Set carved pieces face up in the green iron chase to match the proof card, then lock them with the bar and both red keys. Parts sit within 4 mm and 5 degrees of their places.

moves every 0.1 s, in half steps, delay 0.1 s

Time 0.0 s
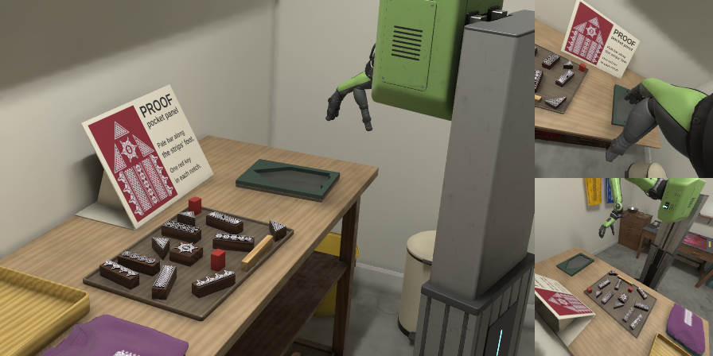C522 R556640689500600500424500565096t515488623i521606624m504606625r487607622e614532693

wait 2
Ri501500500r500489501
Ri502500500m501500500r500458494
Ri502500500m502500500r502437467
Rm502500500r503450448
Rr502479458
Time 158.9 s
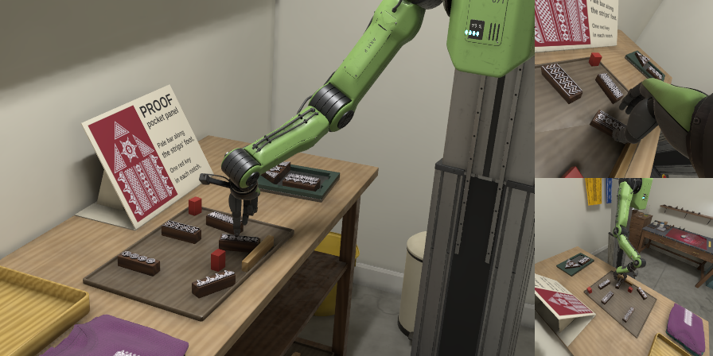C522 R490695645499600503513497599041t515519624i524575626m506574625r490540566e542624661

hold
R500504500
hold
hold
R500504500
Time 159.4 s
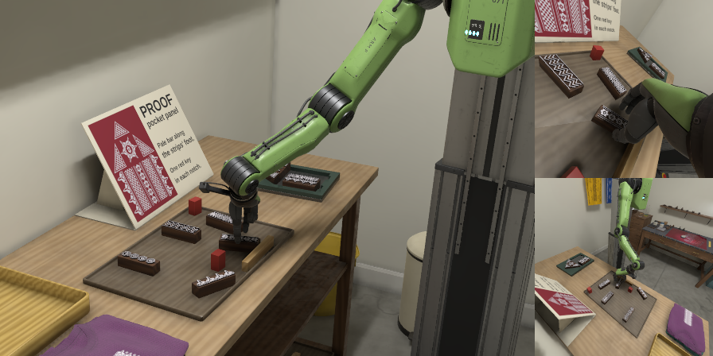C522 R490699645500600502513498599041t515519624i524575626m506574625r490540566e542623659

R500508500
R500514500
R500516500497500501500
R500516500
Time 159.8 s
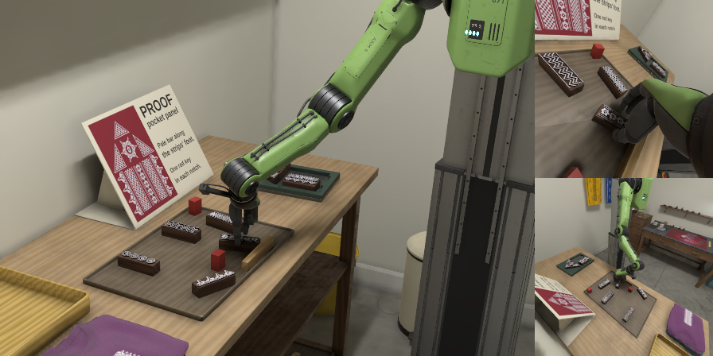C522 R490700645500600501513499599041t515519624i524575626m506574625r490540566e542623658

R502512501t500505500i500495500m500496500
Rt500513500i500488500m500488500
R500502500t500506499i500497499m500497499r500500499
Rt499500500i500497500m500498500
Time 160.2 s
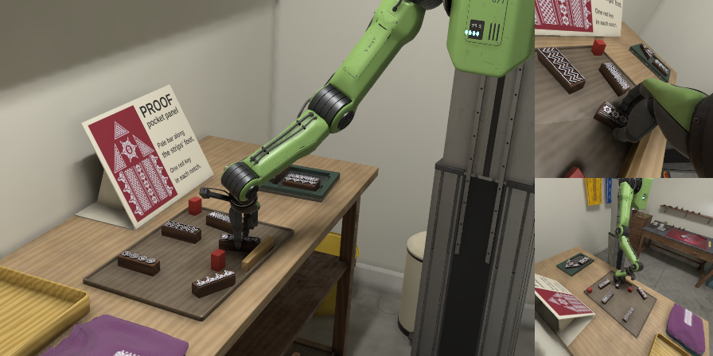C522 R491703645500600500513500599031t515524625i524569626m506570626r490540566e542623657

Rt500505499i500496499m500497499
Rt501513497i499491498m500492498r500501498
Rt502521494i499489497m500490496r500500497
Rr500500497
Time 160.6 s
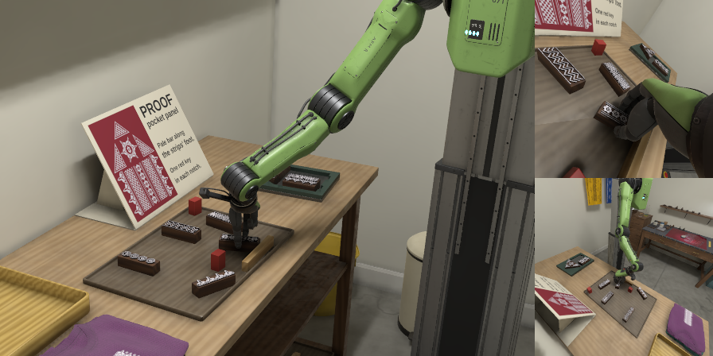C522 R490703645500600500513500599026t515526624i524566625m506567625r490540565e542623657

Rr500500497
Rr500500497
R500498500r500500497
R500490500r500501497
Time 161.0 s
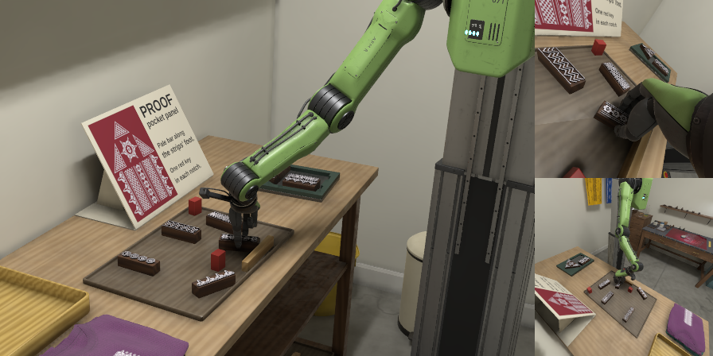C522 R490703645500600500513500599025t515527624i524566625m506566625r490541561e542623657

R500480500502500501500
R502466501504500500500r500501498
R501452498504500500500
R494432494507500500500r500501498
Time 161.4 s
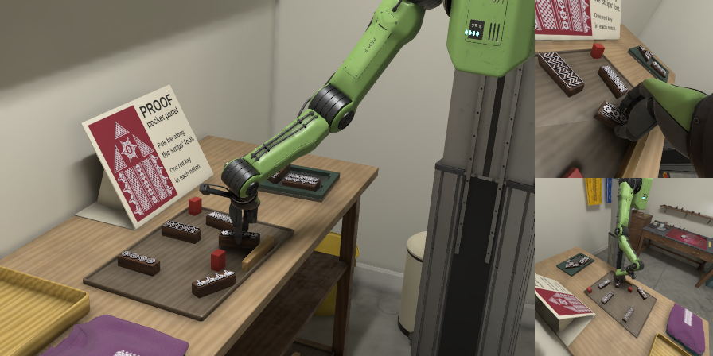C522 R490699645499600502513499599025t515527624i524566625m506566625r490542558e542623659

R489422498508500498500
R488442526504482500500
R493472557503464502500
R500488559502464501500
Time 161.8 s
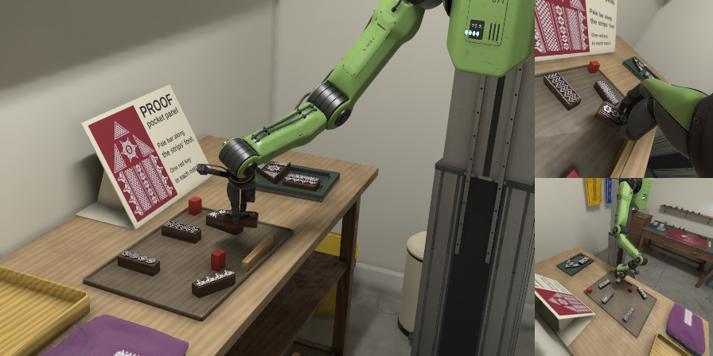C522 R488686646499600506509494599025t515527624i524566625m506566625r490542556e541623665

R504490538503478499500
R504494517503490499500
hold
hold
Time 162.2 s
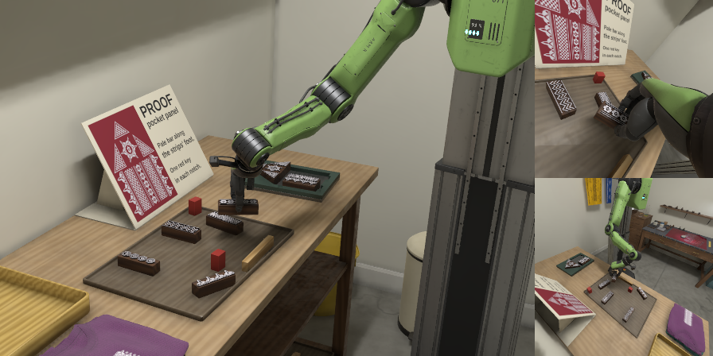C522 R489684655498600507490493599025t515527624i524566625m506566625r490542556e544624677

R500498500
B499500499
B494500492
B483500478
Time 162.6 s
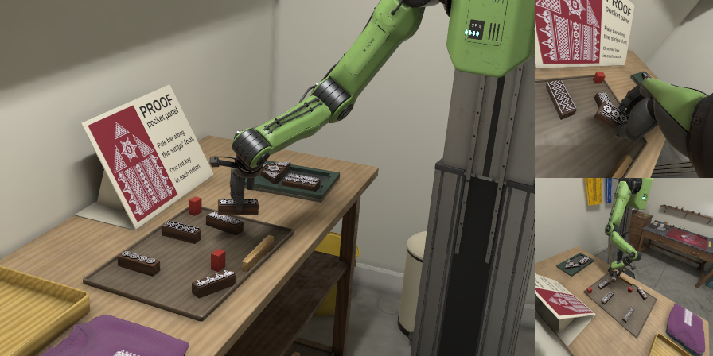C522 R489684655498600507490492599025t515527624i524566625m506566625r490542556e544623678

B471501461
R505498508 B460502446
R505498510 B451503436
B445503430
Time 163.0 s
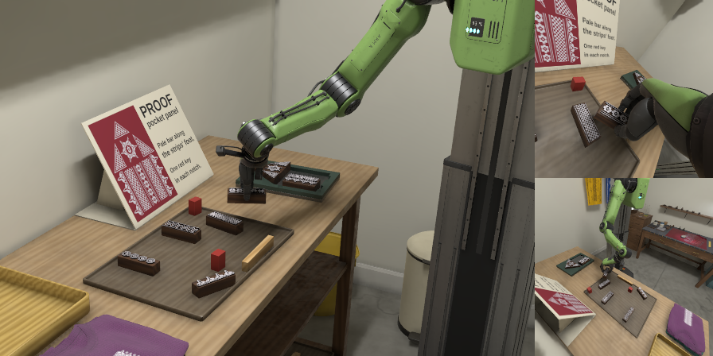C522 R495684678499600508500492600025t515527624i524566625m506566625r490542556e553623695

B444504427
B445504427
R501498498 B449503434
B455502444
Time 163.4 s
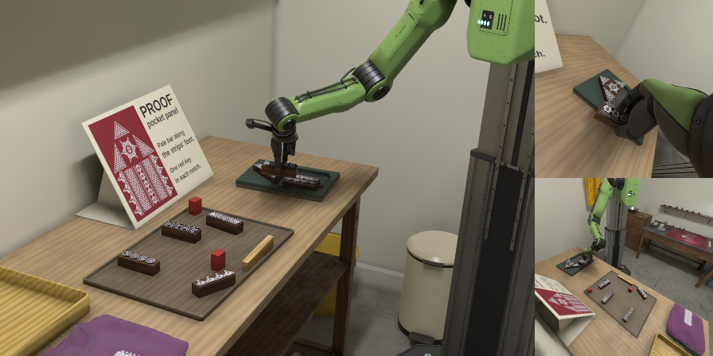C522 R518684725500600508521492597025t515527624i524566625m506566625r490542556e577623729

B464502454
B475501468
R496500495 B488501486
R494500494
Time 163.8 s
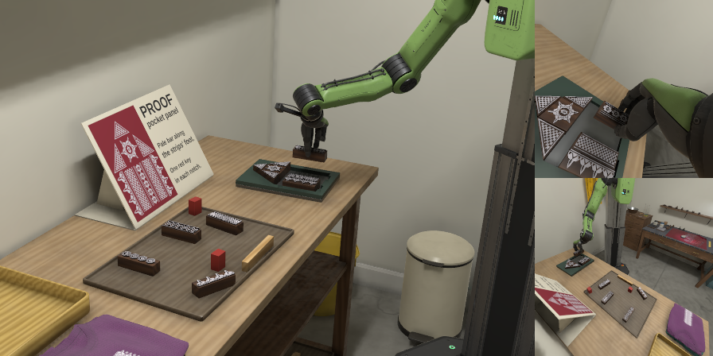C522 R539684753501600508534493594025t515527624i524566625m506566625r490542556e598623748

R494500494
hold
hold
hold
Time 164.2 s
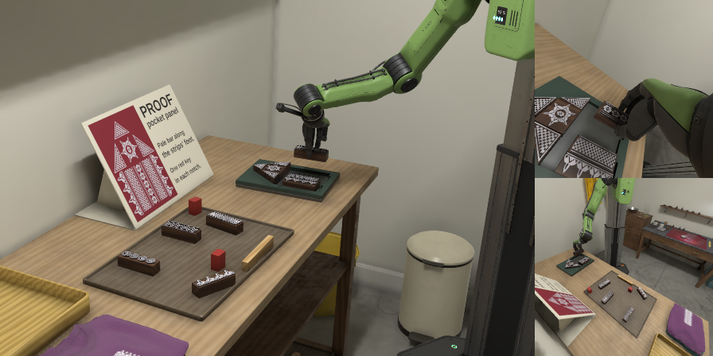C522 R539684753501600508535492593025t515527624i524566625m506566625r490542556e598624749

hold
hold
R493512500500502500500
R489526503497502501500
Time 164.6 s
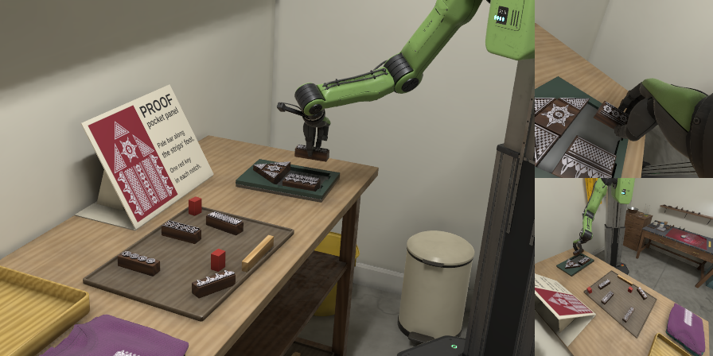C522 R539684753501600508535492593025t515527624i524566625m506566625r490542556e598624749

R489540503494504501500
R489548503494504501500
R492548502494502501500
R498544503494500501500
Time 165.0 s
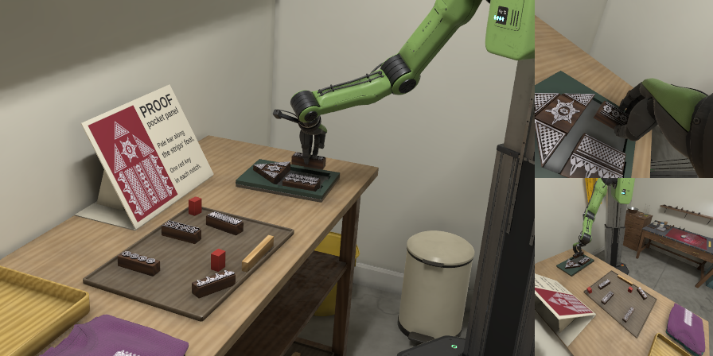C522 R537691754501600505537495593025t515527624i524566625m506566625r490542556e596624745

R502536501
R502528501497500501500
R500520500497500501500
R500516500
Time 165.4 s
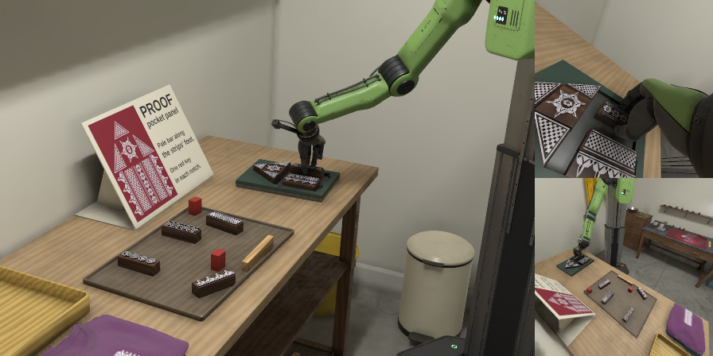C522 R537699754501600501537498593025t515527624i524566625m506566625r490542556e594624742

R500510500
R500508500499500502500
hold
hold
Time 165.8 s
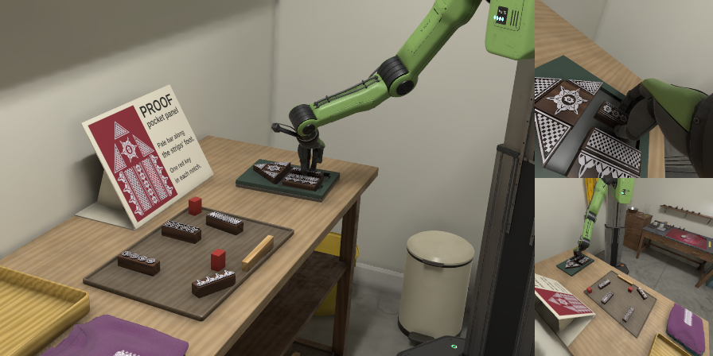C522 R536702754500600500537500593025t515527624i524566625m506566625r490542556e594624741

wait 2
Rt502515496i498492498m500494498
Rt501505499i499497499m500498499
Rt500499500i500501500m500501500
Rt500498500i501502500m500502500
Rt500497500i500503500m500503500
Ri500503500
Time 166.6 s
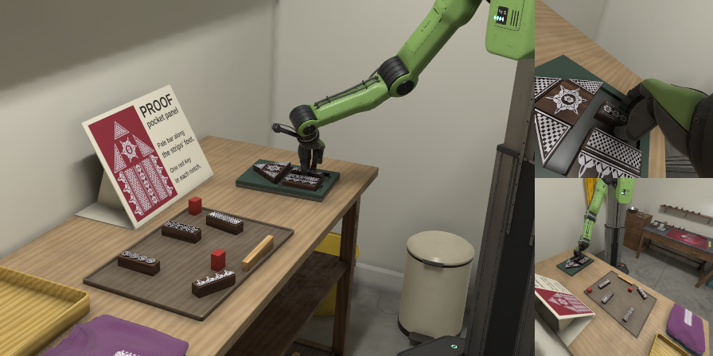C522 R536702754500600500537500593029t515524624i524568625m507569625r490542556e594624741

Rt500498500i500502500
Ri500502500m500501500r500499504
R500498500m500501500r500499505
R500490500501500498500r500499505
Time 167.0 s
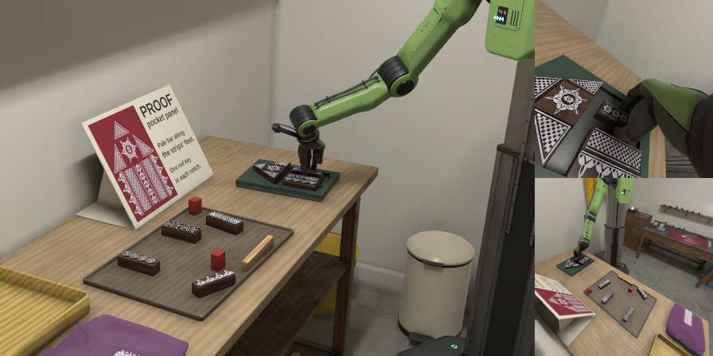C522 R537702754500600500537500593033t515523624i524571625m507571625r490542558e594624741

R501480498503500499500r500499504
R501466498504500500500r500499503
R500452500506500499500r500499503
R494430498508500495500r500500503
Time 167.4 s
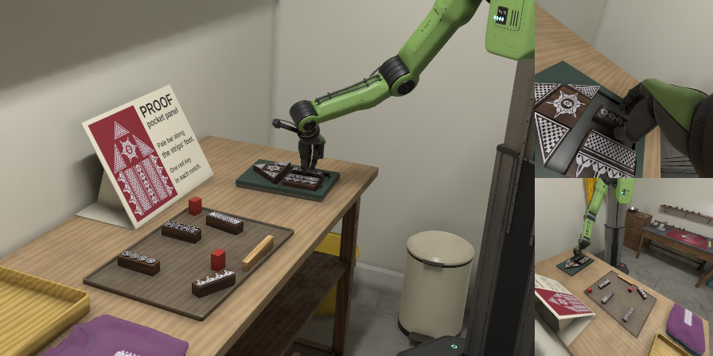C522 R536697754500600503537498593034t515522624i524572625m507571625r490540563e595624743

R490418501508498495500t500495500i500504500m500505500
R492446521504478500500t500487500i500513500m500513500
R498488544501454506500t500479500i500520500m500521500
R506510554500438507500t500475500i499525500m500525500
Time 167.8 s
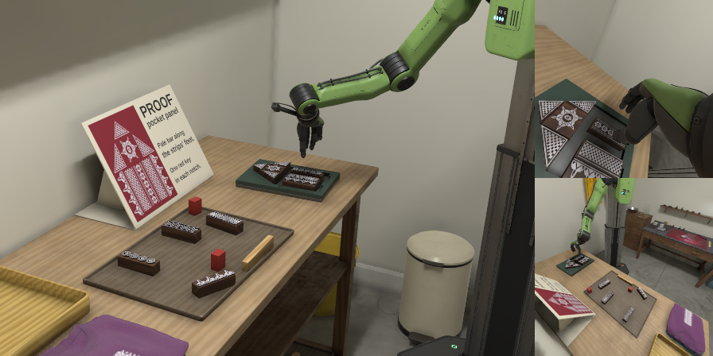C522 R535685757500600507528493596051t515514624i524580625m507580625r490541566e596622749

R510508551501434506500t500480499i499518500m500522500
R511502542502436504500t500486498
R511498535504440500500i500505499
R512494529507444497500
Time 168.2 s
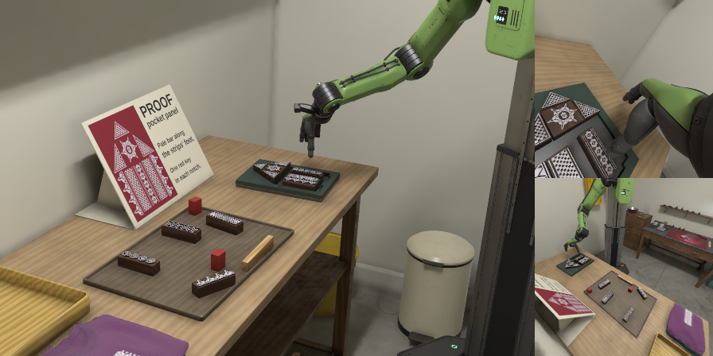C522 R537686767494600506482492598096t515490623i523603625m507605625r490541566e608618765

R512492526507448497500
R510492518505458496500
R510496511504470498500
R505498503501486498500
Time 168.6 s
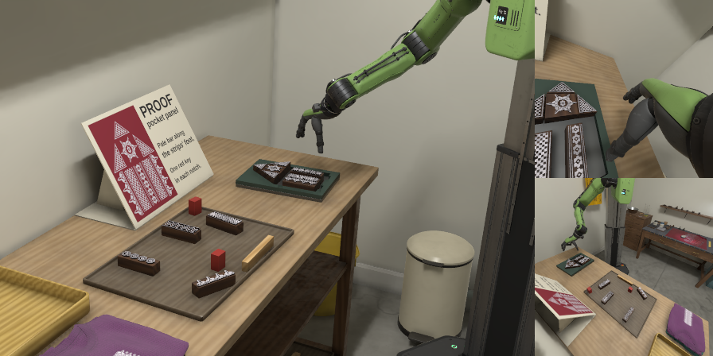C522 R539684772494599509450489586096t515488623i524604625m507606625r490541566e615610777

hold
R498500499500500500500
hold
hold
hold
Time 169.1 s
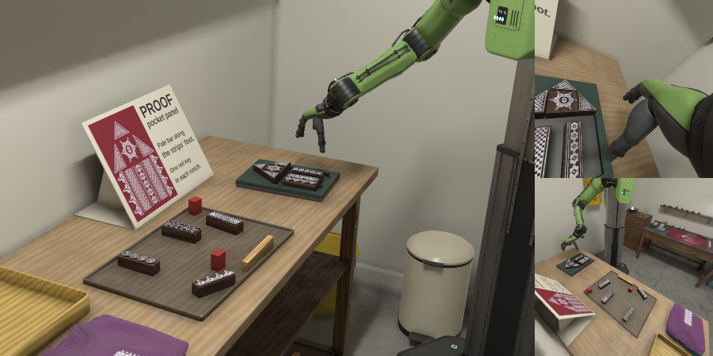C522 R539684772494599509446489584096t515488623i524604625m507606625r490541566e615608779

hold
B500500503
B500500514
B500500532
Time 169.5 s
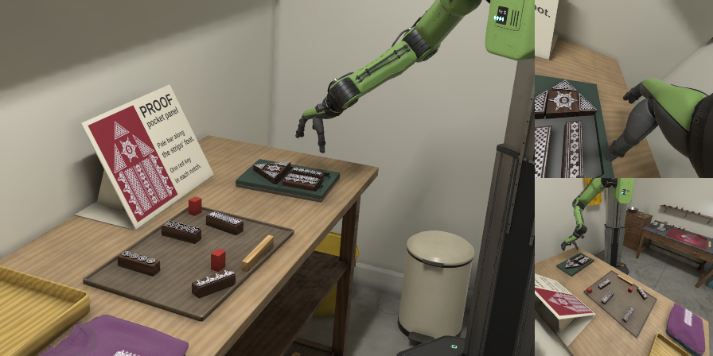C522 R539684771494599509446489583096t515488623i524604625m507606625r490541566e615608779

R499498497 B499500548
B499500554
B500500549
B500500534
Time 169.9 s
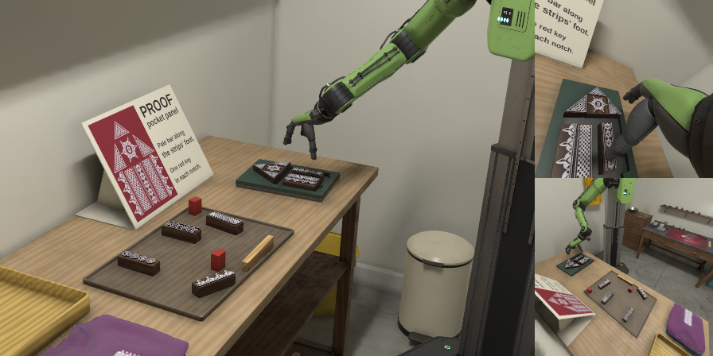C522 R529684753493599508435489576096t515488623i524604625m507606625r490541566e605608773

B501500514
R502502504 B508500506
B522500511
B537500516
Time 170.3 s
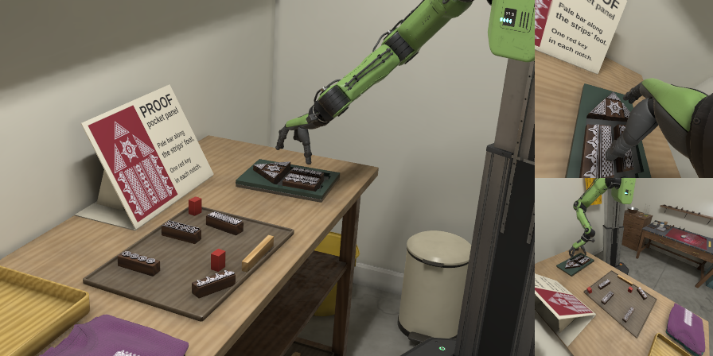C522 R524684744492599507431489571096t515488623i524604625m507606625r490541566e598608767

R492502490 B549500519
R492502490 B557500525
B562501531
B563501533
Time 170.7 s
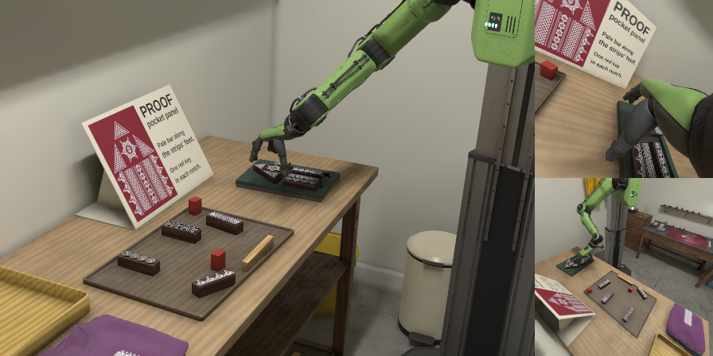C522 R504684716492599507425489565096t515488623i524604625m507606625r490541566e579608748

B560501531
B554500528
B545500524
B532499518
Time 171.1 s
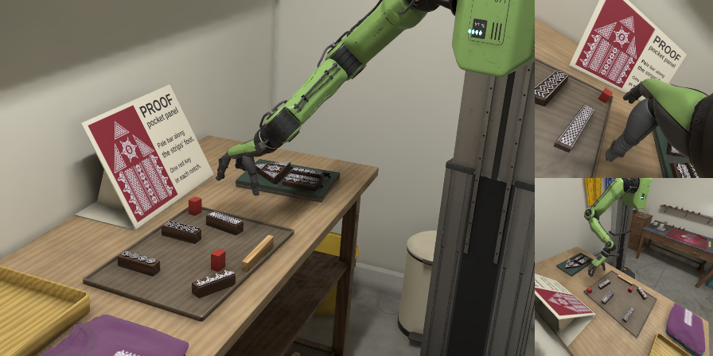C522 R485684684491599506419489558096t515488623i524604625m507606625r490541566e556608722

R504498505 B517499510
hold
hold
hold
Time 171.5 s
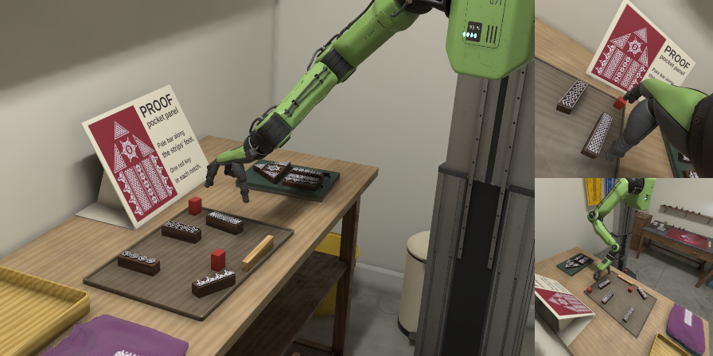C522 R481684675491599506418489556096t515488623i524604625m507606625r490541566e549608712

hold
R498500496
hold
hold
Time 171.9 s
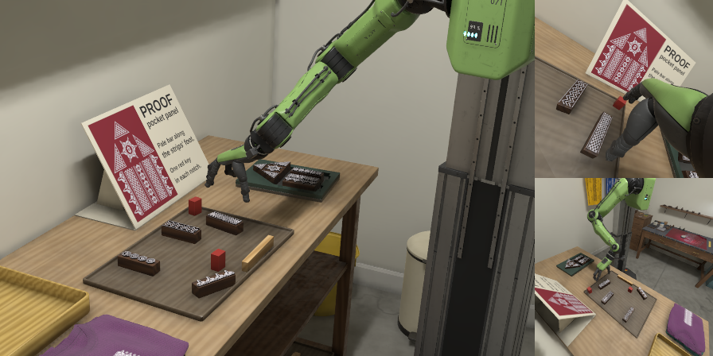C522 R481684675491599506418489556096t515488623i524604625m507606625r490541566e549608712

hold
hold
hold
B500500500
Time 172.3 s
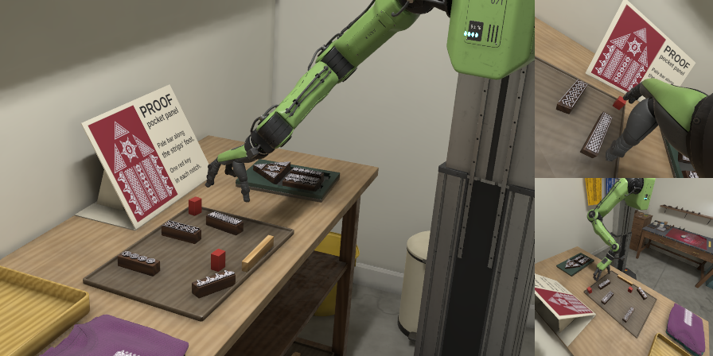C522 R481684675491599506418489556096t515488623i524604625m507606625r490541566e549608712

hold
hold
hold
hold
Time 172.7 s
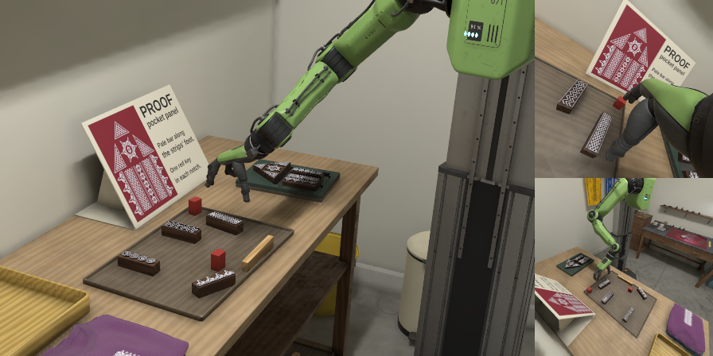C522 R481684675491599506418489556096t515488623i524604625m507606625r490541566e549608712

hold
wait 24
R498508496498500499500
R495520492498500496500
R493534489497500493500
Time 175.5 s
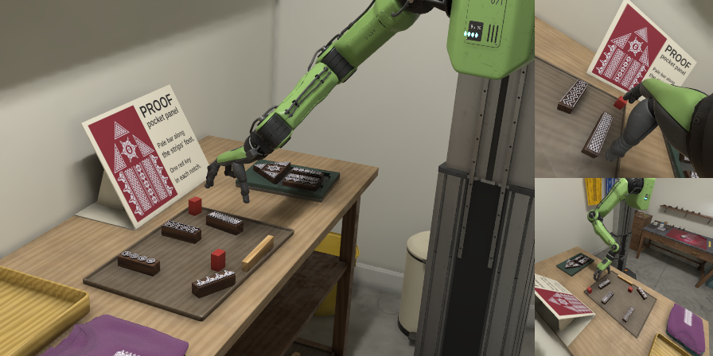C522 R481685675491600505418490556096t515488623i524604625m507606625r490541566e549609711

R491542487497500493500
R492542490496500495500
R497540493496500495500
R499534497496500495500
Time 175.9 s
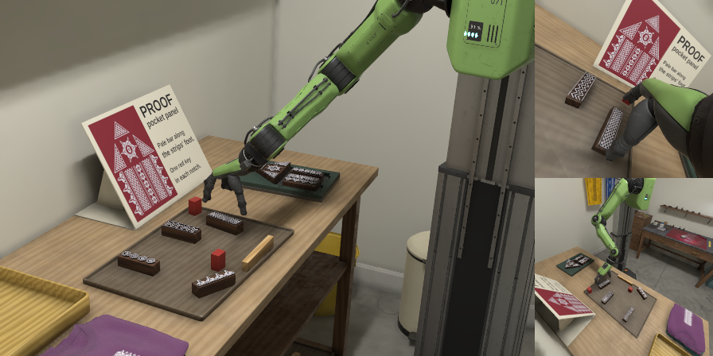C522 R479694672496600503417495556096t515488623i524604625m507606625r490541566e550614705

R500526500
R499514502
hold
R500500500500500500500
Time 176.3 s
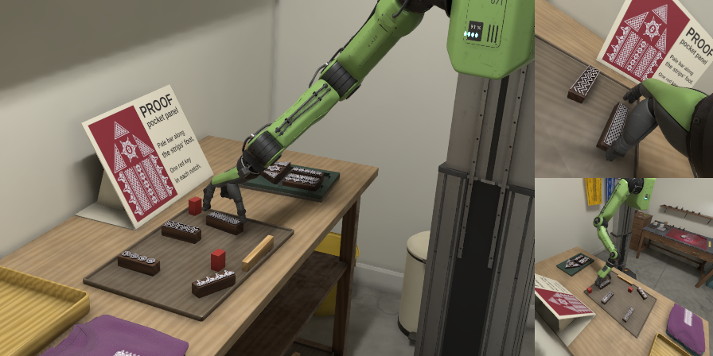C522 R479699672498600501417498556096t515488623i524604625m507606625r490541566e551617702

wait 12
R500504500
R500508500
R501512498498500499500
R500514500498500499500
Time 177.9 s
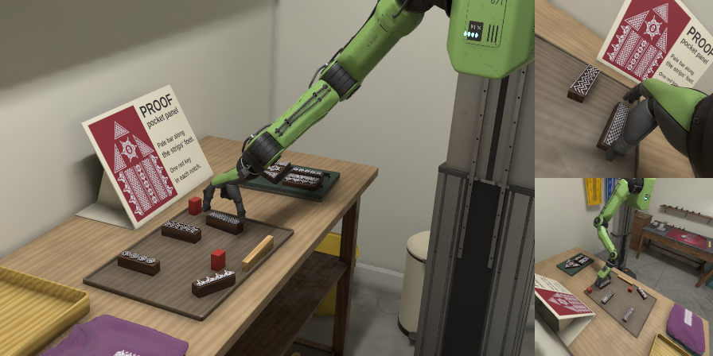C522 R479699672499600501417498556096t515488623i524604625m507606625r490541566e551617701

R500514500
R500510500499500497500
R500506500
R500502500500500500500
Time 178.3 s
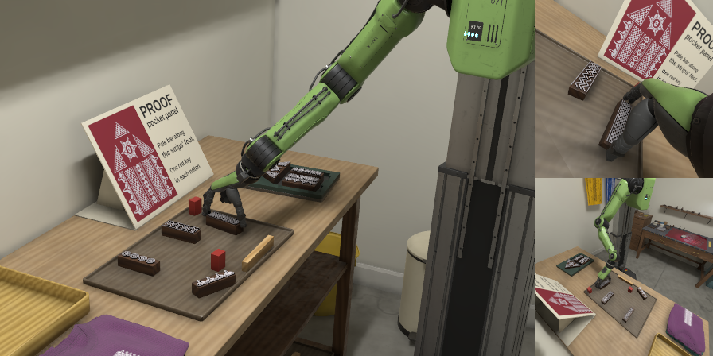C522 R479702672500600500417500556096t515488623i524604625m507606625r490541566e551618700

hold
Rt500510501i500496500m500496500
Ri500495500m500495500
Rt500504501i500499500m500495500
